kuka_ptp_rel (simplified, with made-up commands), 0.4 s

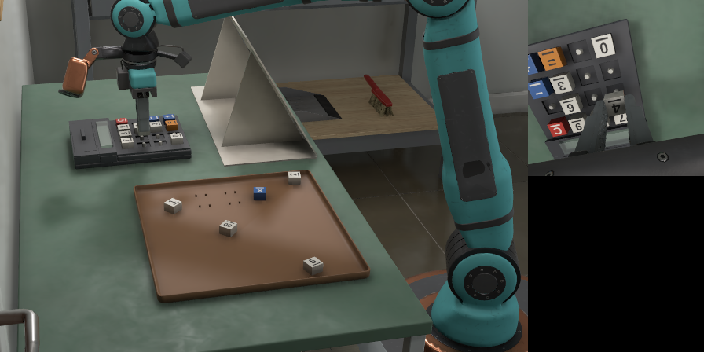R joints 20 10 95 0 75 -22, 712 -238 75, 0 0 -100, -4 100 0, 22. Base. Camera 821 1364 791, -19 -86 -46, -98 21 2

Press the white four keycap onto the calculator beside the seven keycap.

PTP_REL {A1 0.00, A2 0.03, A3 0.30, A4 0.00, A5 -0.32, A6 0.00}
GRIP(0.0)
